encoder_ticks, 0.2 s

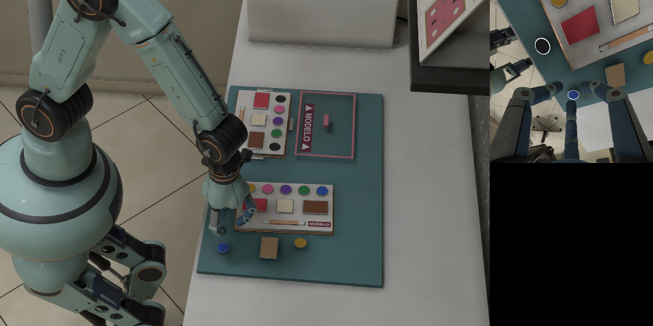R joints 30 13 125 8 36 24, 315 -192 72, 0 0 -100, 50 -87 0, 31, tips 0 -24 147, 20 12 147, -20 11 147. Torso joints 261. Base. Camera 344 -1212 1408, 1 66 -75, 100 -4 -3
2394,2191,3466,2136,2454,2318,31,0,-24,147,20,12,147,-20,11,147,261,0,0,2048

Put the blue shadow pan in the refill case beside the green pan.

2438,2205,3461,2146,2449,2271,31,0,-24,147,20,12,147,-20,12,147,261,0,0,2048
